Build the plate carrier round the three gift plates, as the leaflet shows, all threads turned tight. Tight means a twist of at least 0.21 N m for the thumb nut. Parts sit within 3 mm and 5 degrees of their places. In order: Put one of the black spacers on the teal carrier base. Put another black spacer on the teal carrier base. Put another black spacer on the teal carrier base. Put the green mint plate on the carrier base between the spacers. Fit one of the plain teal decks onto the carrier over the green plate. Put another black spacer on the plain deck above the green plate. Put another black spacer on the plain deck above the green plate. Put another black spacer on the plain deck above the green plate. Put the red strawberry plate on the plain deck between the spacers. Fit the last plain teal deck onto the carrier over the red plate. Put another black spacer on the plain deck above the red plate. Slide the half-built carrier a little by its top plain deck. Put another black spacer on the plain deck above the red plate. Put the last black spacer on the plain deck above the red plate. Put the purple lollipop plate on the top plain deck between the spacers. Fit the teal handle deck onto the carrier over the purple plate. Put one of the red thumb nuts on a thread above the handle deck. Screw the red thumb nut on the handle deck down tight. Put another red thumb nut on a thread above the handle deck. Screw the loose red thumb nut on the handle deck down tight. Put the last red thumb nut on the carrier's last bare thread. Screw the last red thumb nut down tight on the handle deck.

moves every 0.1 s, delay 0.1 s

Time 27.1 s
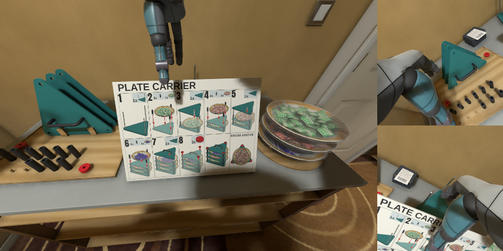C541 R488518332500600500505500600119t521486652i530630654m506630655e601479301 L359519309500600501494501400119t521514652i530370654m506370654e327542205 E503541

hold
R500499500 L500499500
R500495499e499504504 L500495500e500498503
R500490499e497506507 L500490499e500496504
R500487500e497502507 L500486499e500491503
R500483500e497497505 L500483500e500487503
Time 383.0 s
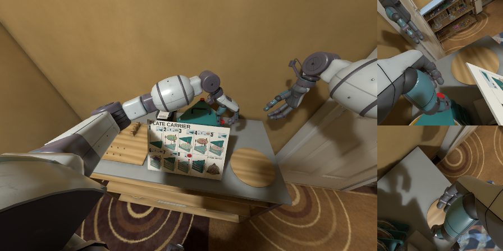C545 R605598376429570491570571505044t522526653i530590654m506590654e648546266 L550614376500600499400500502038t525473654i530414654m505414654e419583348 E522546

L497501523t499498500
L500500519t501500500
L501500507t501501500
Lt501501500
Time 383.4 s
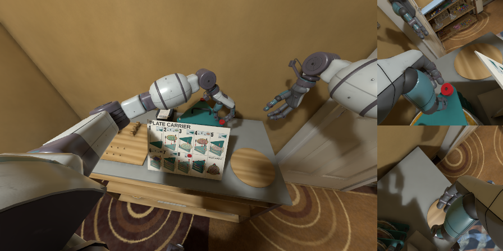C546 R605599376429570491570571504044t522526653i530590654m506590654e648546266 L548614382500600499400500503034t520469653i530414654m505414654e418583348 E522546

hold
L499500500
hold
hold
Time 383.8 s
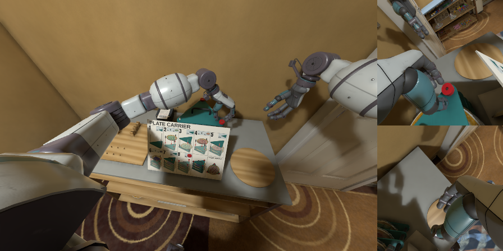C545 R605599376429570491570571505044t522526653i530590654m506590654e648546266 L548614383500600500400500503035t521470653i530414654m505414654e419583348 E522546

hold
L500500500
L499500500
hold
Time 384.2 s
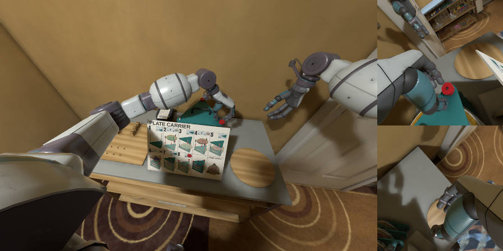C545 R605599376429570491570571505044t522526653i530590654m506590654e648546266 L548614383500600500400500503035t521470653i530414654m505414654e419583348 E522546

hold
L500500497
L500501494
L500501491500500499500
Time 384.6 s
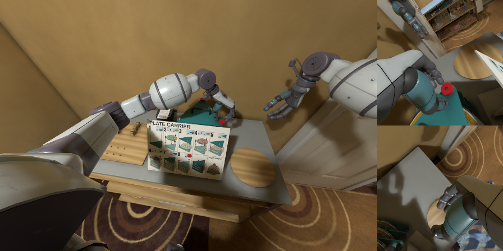C545 R605599376429570491570571504044t522526653i530590654m506590654e648546266 L548614382500600500400500503035t521470653i530414654m505414654e418583348 E522546

L500501490e495499499
L500500491
L500499494500498500500
L500501497500484500500
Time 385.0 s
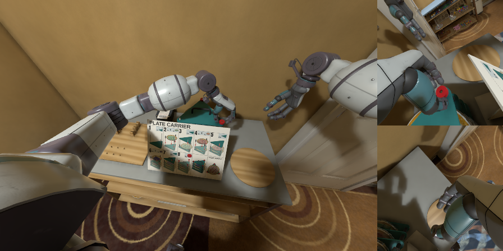C545 R605599376429570491570571505044t522526653i530590654m506590654e648546266 L548614378501600500400501502035t521470653i530414654m505414654e417583348 E522546

L500501499500469500500
L500500499500462500500
L501499500501460500500
L502500500501460500500
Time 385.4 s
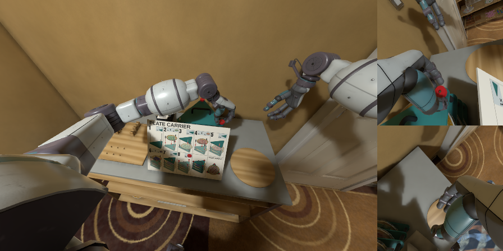C545 R605599376429570491570571505044t522526653i530590654m506590654e648546266 L548614378501600499409500458035t521470653i530414654m505414654e414584346 E522546

L502500500501461500500
L501500501501461501500
L501500501501463501500
L501500500501476501500
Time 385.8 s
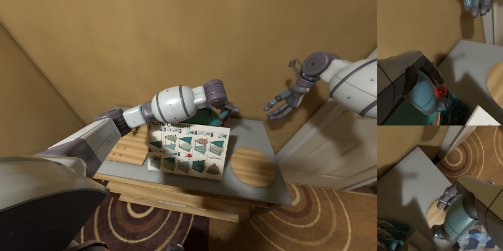C545 R605599376429570491570571504044t522526653i530590654m506590654e648546266 L548615378502600499448500415035t521470653i530414654m505414654e420590345 E522546

L501499500
hold
hold
Lt500499500m500502500
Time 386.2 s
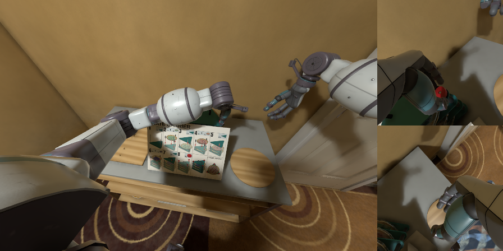C545 R605599376429570491570571505044t522526653i530590654m506590654e648546266 L548614378501600500460501408035t521470653i530414654m505414654e425592345 E522546

Lt500496500i500503500m500505500
hold
Lt500496500i500503500m500505500
Lt500501500i500503500m500505500
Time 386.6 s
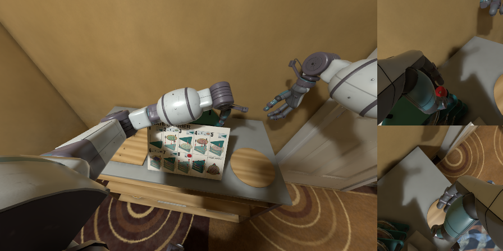C545 R605599376429570491570571504044t522526653i530590654m506590654e648546266 L548614378501600501460501408029t521467653i530417654m505419654e425592345 E522546

Li500503500m500505500
Li500503500m500505500
Li500503500m500505500
Li500503500m500500499
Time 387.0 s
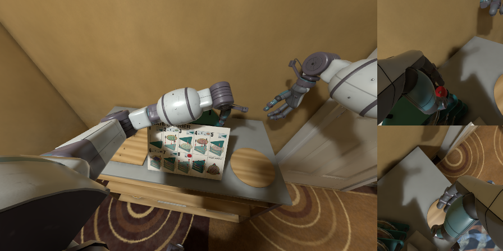C545 R605599376429570491570571504044t522526653i530590654m506590654e648546266 L548614378501600501460501408026t521469653i530421654m505424655e425592345 E522546

Li500504500m501499499
Lt501494499i500501499m501503499
Lt501485497i500507498m501507499
L500500499500501500500t502481496i499510497m500508498
L500500499500509500500m500508497
L500500499500518500500i499511497m500509497e484492500
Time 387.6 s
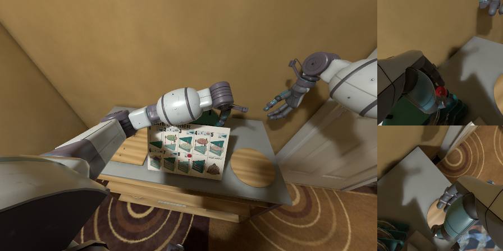C545 R605599376429570491570571504044t522526653i530590654m506590654e648546266 L548614378501600501458501409022t521465653i530422654m506425655e425592345 E522546

L500500500500521499500t501482495i500512496
L499500500500522499500t500483496i500511497
L500501499499522499500t499480494i500512496
L500500500499522500500t499478494i499513496m501509496
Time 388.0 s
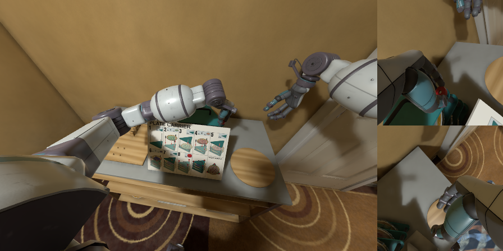C545 R605599376429570491570571504044t522526653i530590654m506590654e648546266 L548614378501600501431501427020t523465653i530423654m505426655e419589345 E522546

L500500499499522500500t499476492i499515495m501510495
L500501499500522499500
L499500500500522499500t498482495i500511497m501508497
L499500500499522499500m501508497
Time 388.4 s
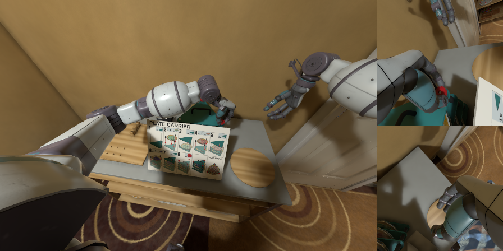C545 R605599376429570491570571504044t522526653i530590654m506590654e648546266 L548615378501600501411501454020t523465653i530423654m505426654e414586345 E522546

L500500500499521500500t498480494i500513496m501509496
L500500500499521500500t498478493i499514495m501511495e501492504
L500500499499522500500t497484495i499510496m501508496
L499500500499522500500i499509497
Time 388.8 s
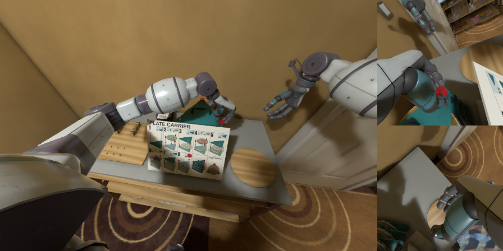C545 R605599376429570491570571504044t522526653i530590654m506590654e648546266 L548615378501600500401501485020t523465653i530423654m505426655e414583347 E522546

L499500500500522500500
L500500500500522500500
L500500500499522500500t497481495i500512497m502509497
L500500500499522500500t497479494i500513496m502510496
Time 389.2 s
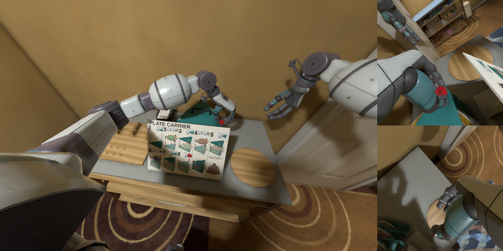C545 R605599376429570491570571505044t522526653i530590654m506590654e648546266 L548615378501600500402501518020t523465653i530423654m505426654e418582348 E522546

L500500500500522500500t497477493i500515495m501511496
L499500500500521501500m501511495
L500500500500513501500
L500500500t496477492
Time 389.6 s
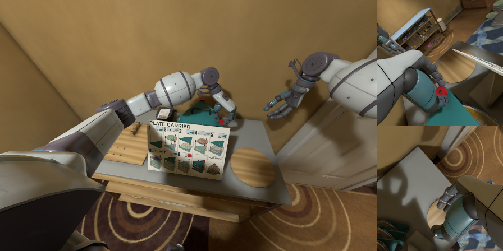C545 R605599376429570491570571504044t522526653i530590654m506590654e647546266 L548615378501600500412501547019t524465653i531424654m505426655e424581350 E522546

hold
hold
Lt496482495i499510497m501508497
L500500500500501500500t498494499i500504499m500503499
Lt500501500i500499500m500499500
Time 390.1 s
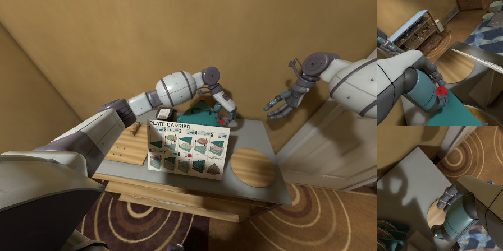C545 R605599376429570491570571505044t522526653i530590654m506590654e648546266 L548615378501600500412501547020t524465653i531423654m506426655e425581350 E522546

hold
Lt499500500i500499500m500499500
Lt499500500m500499500
Lt499503500i500498500m500497500
Lt499507500i500493500m501491500
Lt498507500i499492500m501488499
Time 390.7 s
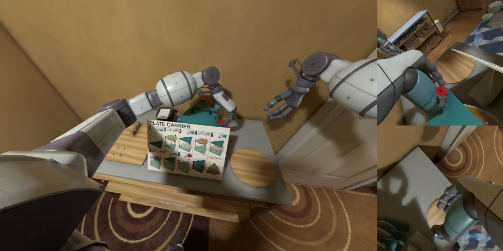C545 R605599376429570491570571504044t522526653i530590654m506590654e648546266 L548615378501600500412501548025t524467653i531421655m505423655e426581350 E522546

Lt498503500i499495500
Lt499499500m500497500
Lt499497500
L500500500500497500500
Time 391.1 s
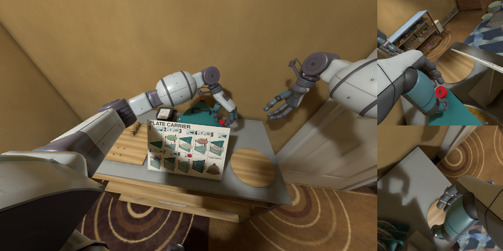C545 R605599376429570491570571505044t522526653i530590654m506590654e648546266 L548615378501600500412501548039t522473653i530414655m506412654e426581350 E522546

L500500500500481500500m500501500
L500500500500465500500e472499494
L500500499500459500500e472504491
L500499499501458499500e485525484
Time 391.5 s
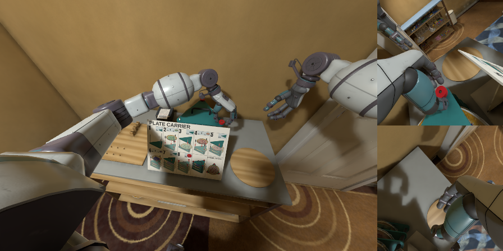C546 R605599376429570491570571504044t522526653i530590654m506590654e647546266 L548615378500600499403500523037t522471653i530414655m506414654e419581349 E522546

L501500499501457499500e495536481
L501501500501456500500
L502499501501456500500
L502499501501456500500
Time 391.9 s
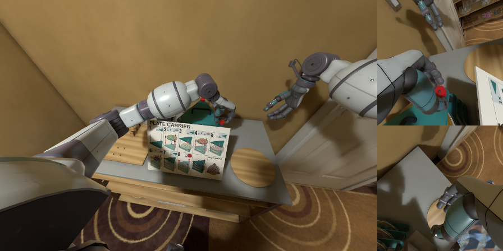C545 R605599376429570491570571504044t522526653i530590654m506590654e648546266 L548615378500600499408500460036t521470653i530414655m506414654e416592343 E522546

L500500501501456500500
L500500500502458501500e527509502
L501499500502472501500
hold
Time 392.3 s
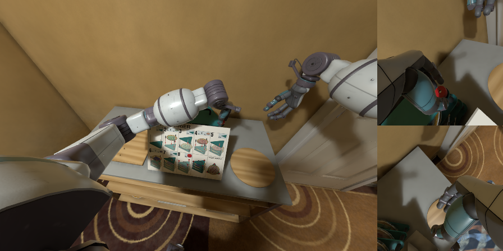C545 R605599376429570491570571504044t522526653i530590654m506590654e648546266 L548615378502600499451500413036t521470653i530414655m506414654e425597342 E522546

L500500500501498501500
hold
Lt500499500i500501500m500501500
Lt500495500i500505500m500505500
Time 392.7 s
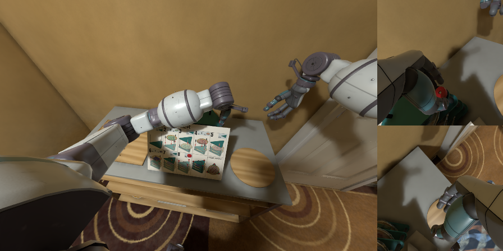C545 R605599376429570491570571504044t522526653i530590654m506590654e648546266 L548614378501600501460501408036t521470653i530414655m506414654e427597343 E522546

hold
Lt500495500i500505500m500505500
Lt500501500i500505500m500505500
Lt500501500i500505500m500505500
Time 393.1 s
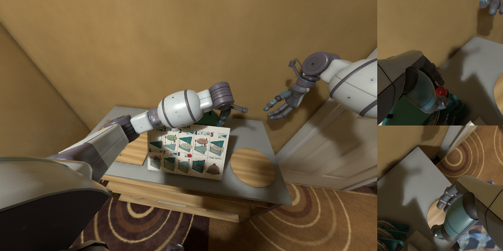C545 R605599376429570491570571505044t522526653i530590654m506590654e648546266 L548614378501600501460501408028t521467653i530419655m506419654e427597343 E522546

Li500505500m500505500
Li499500500m500505500
Lt501491498i500505498m500502499
Lt502481495i500511496m500504497
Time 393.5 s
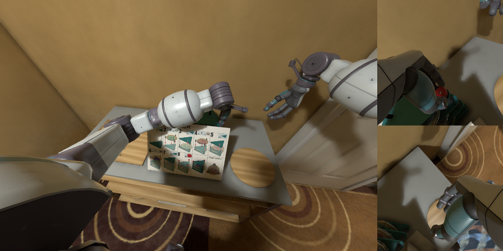C545 R605599376429570491570571504044t522526653i530590654m506590654e648546266 L548614378501600501460501408025t521468654i530422655m506424655e427597343 E522546

L500500500500501500500t502478494i500513496m500505497
L500500500500508500500t501482496i499511497
L500500500500517500500t501482495
L500500500499521500500t501480494i499513496m501506498
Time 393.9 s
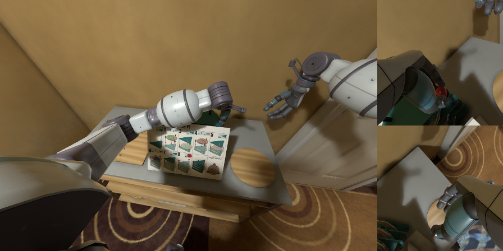C545 R605599376429570491570571505044t522526653i530590654m506590654e648546266 L548614378501600501452501412021t522465653i530424654m505424654e426597343 E522546

L500500500499522499500t500477493i500515495m501507497e482490501
L500500500500522499500t499476492i500517494m501507497
L500500500500522499500t497476492
L500500500499523500500
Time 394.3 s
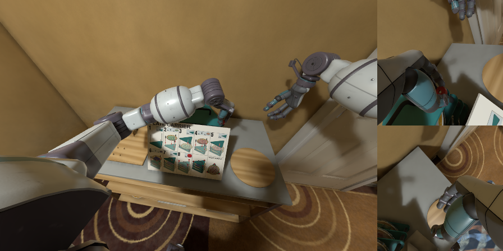C545 R605599376429570491570571505044t522526653i530590654m506590654e648546266 L548615378501600501427501432019t527464653i530424654m506425654e419593343 E522546

L500500500499523500500t494477493
L500500501499522499500
L499500500499522499500
L499500501500517499500
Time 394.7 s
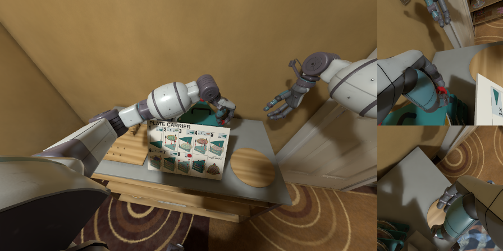C545 R605599376429570491570571505044t522526653i530590654m506590654e648546266 L548615378501600500409501459019t527464653i530424654m506425654e416590344 E522546

L500500501500511500500t493478492
L500500501499509500500
L500500501499509500500t491478492
L499500502500508500500
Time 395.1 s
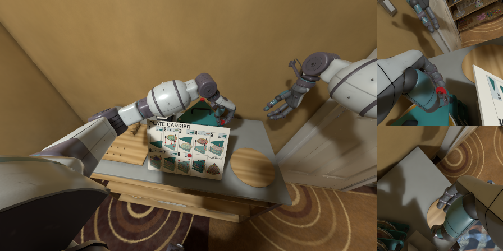C545 R605599376429570491570571505044t522526653i530590654m506590654e648546266 L548615377501600500403501475018t527463653i531425654m505425654e415589345 E522546

L499499502500508500500
L499499502500508500500t490478493i499514495m501508497
L500500503500508500500
L500500503500508500500t488479493
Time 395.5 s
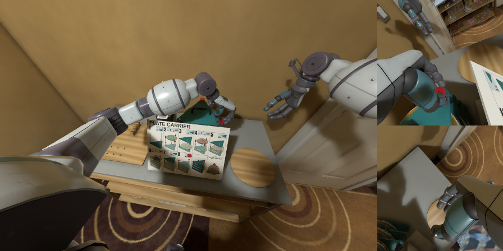C545 R605599376429570491570571505044t522526653i530590654m506590654e648546266 L548615377501600500401501486017t528462652i531426654m505424654e416588345 E522546

L500500500500497500500
Lt486479492
hold
hold
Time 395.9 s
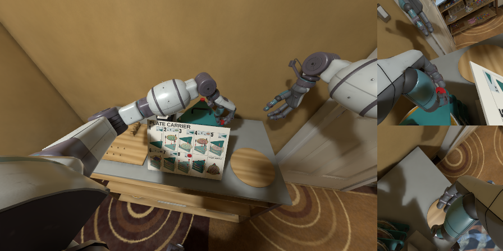C545 R605599376429570491570571505044t522526653i530590654m506590654e648546266 L548615377501600500401501484017t527462653i531427654m505423654e416588345 E522546

Lt487479492i499512495m502510496
Lt494490497i499506498m501505498
Lt501500500i500499500m500501500
Lt500501500m500499500
Lm500499500
Lt498500500i500499500m500499500
Lt498501500m500499500
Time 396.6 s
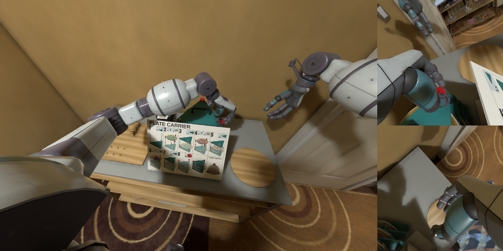C545 R605599376429570491570571505044t522526653i530590654m506590654e648546266 L548615377501600500401501484020t528464653i531425654m505422654e416588345 E522546

Lt498505500i500494500m500495500
Lt495510500i499487500m500489500
Lt493513500i499484500m501488500
Lt495507500i499491500m501493500
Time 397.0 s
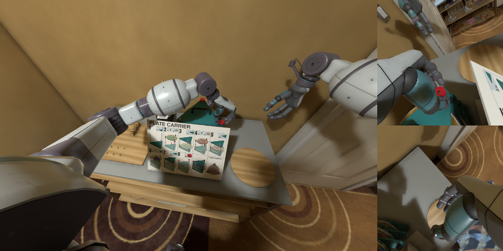C545 R605599376429570491570571504044t522526653i530590654m506590654e648546266 L548615377501600500401501485036t525471653i531416654m505414654e416588345 E522546

L500500500t498501500
hold
L500497500
L500491500i500500501
L495482500
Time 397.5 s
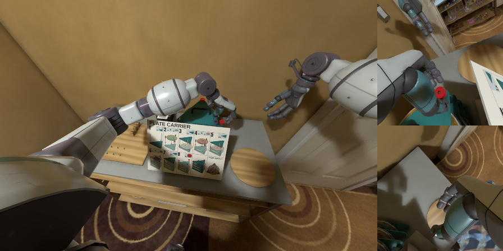C545 R605599376429570491570571504044t522526653i530590654m506590654e648546266 L548614377501600500401501485045t522475653i530409654m506409654e416588345 E522546

L487474501
L474476502
L459488503500499500500
L449498504499498500500
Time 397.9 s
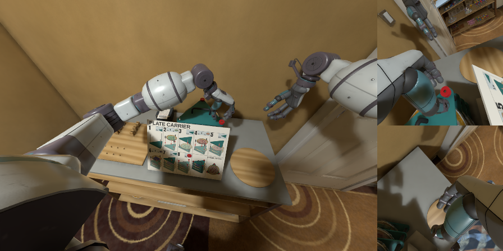C545 R605599376429570491570571505044t522526653i530590654m506590654e647546266 L542605378501600501401501485045t522475653i530409655m506409654e411584345 E522546

L446501505
L447501505499499500500
L449501504e455485479
L449500504500498501500
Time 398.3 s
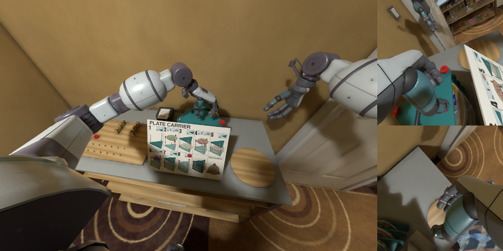C545 R605599376429570491570571505044t522526653i530590654m506590654e648546266 L520605379502600500402502482045t522475653i530409655m506409654e391580337 E522546

L448500504
L447502504499499500500
L447502504499499500500
L448501504499498501500
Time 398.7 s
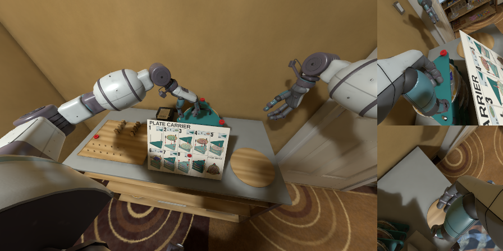C545 R605599376429570491570571504044t522526653i530590654m506590654e647546266 L497605381502600500402502480045t522475653i530409655m506409654e372573327 E522546

L448501504
L448502504500499500500
L448504504500498500500
L448505504
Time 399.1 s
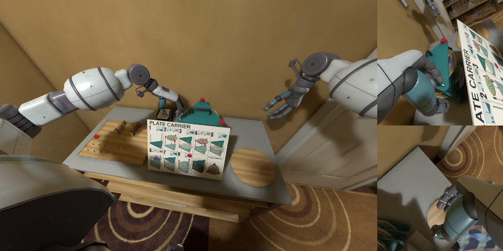C545 R605599376429570491570571504044t522526653i530590654m506590654e648546266 L474606383502600500402502478045t522475653i530409655m506409654e356563314 E522546

L448506505499499501500
L448507505499498500500
L449509504
L449510504500498501500
